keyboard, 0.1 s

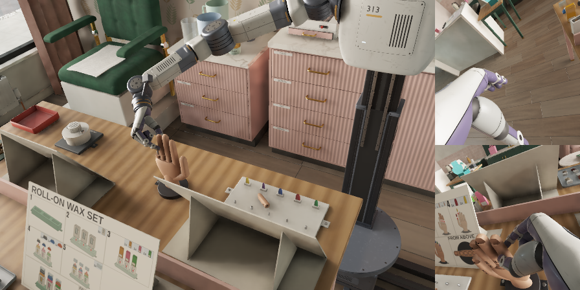R -240 728 931, 67 54 -51, -61 1 -79, 4, tips 15 35 124, 16 62 125, 7 45 62, -10 43 56, -22 41 51. L 506 483 654, 0 100 0, 17 0 99, 96, tips 15 12 123, 21 -106 124, 4 -106 125, -13 -107 122, -28 -104 102. Base. Camera 913, -5 62 78, 100 8 0

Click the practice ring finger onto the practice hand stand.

R> f2 x4
